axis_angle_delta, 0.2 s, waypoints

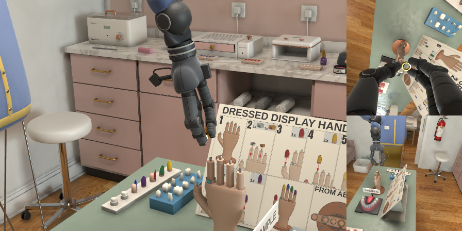R 820 -36 281, 21 6 -98, -21 98 1, 16, tips 0 -19 176, 15 19 178, -15 19 178. Camera 1250 -1059 715, -42 85 -33, 90 43 -3

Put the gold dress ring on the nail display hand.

position: 4.5 -0.9 0.1; rotation: -0.05 0.54 -0.84 15.6; gripper: 0.1; thumb: 0.0 0.5 -0.2; index: 0.0 -0.4 -0.1; middle: 0.0 -0.5 -0.2
